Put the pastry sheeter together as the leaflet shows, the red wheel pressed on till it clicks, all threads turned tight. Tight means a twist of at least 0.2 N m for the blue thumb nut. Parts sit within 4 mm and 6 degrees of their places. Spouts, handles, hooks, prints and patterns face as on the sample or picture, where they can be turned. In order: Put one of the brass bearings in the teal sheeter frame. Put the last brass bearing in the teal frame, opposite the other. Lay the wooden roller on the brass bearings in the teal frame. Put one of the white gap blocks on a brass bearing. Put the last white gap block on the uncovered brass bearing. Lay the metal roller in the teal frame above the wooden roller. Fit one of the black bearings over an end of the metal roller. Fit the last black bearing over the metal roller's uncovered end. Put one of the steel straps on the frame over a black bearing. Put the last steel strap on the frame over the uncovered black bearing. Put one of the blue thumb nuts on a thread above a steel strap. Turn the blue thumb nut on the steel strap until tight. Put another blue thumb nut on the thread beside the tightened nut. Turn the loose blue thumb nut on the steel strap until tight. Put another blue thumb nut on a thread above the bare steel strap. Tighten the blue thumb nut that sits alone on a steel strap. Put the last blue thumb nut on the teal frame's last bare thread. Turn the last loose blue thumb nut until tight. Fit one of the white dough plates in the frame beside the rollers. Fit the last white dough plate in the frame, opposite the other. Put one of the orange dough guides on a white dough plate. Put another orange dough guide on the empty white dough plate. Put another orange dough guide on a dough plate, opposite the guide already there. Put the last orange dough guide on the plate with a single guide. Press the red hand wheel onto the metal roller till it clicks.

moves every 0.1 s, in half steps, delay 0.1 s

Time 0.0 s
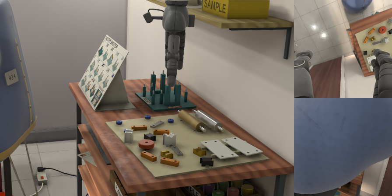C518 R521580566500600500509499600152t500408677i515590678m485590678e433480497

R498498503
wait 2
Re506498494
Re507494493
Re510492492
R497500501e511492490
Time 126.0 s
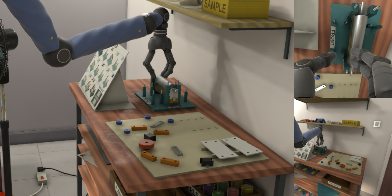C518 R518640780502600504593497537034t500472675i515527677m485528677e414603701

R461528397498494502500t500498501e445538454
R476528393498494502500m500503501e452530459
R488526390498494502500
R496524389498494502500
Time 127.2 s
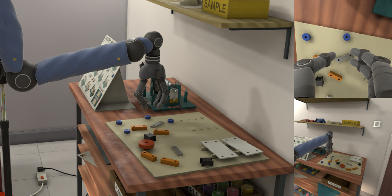C518 R511656710501600503587498549037t500470676i515529678m485529678e388619676

R494508389498492500500e488504481
R494508387498492500500e492504479
R496508393496494502500
R497508403496496502500
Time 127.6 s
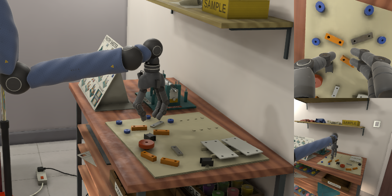C518 R510658686501600502584498554037t500470676i515529678m485529678e383620672

R497510421498496502500
R496510443498496500500
R498506468
R498500486
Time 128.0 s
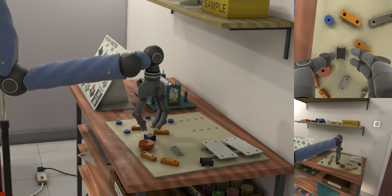C518 R509661669500600501582500557037t500470676i515529678m485529678e383621668

hold
R498498500500500500500
hold
hold
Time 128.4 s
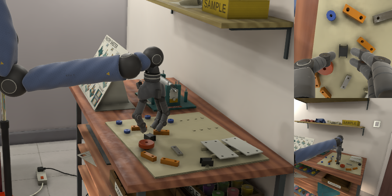C518 R509662667500600500582500557037t500470676i515529678m485529678e383621667

hold
R496506502
R496516502
R496522502
R498522502
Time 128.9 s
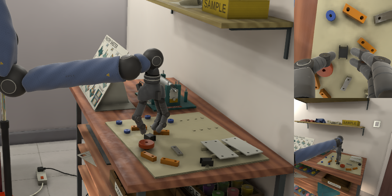C518 R509664667500600500582500557037t500470676i515529678m485529678e382621667

R498520502
R498518500
R498508500
hold
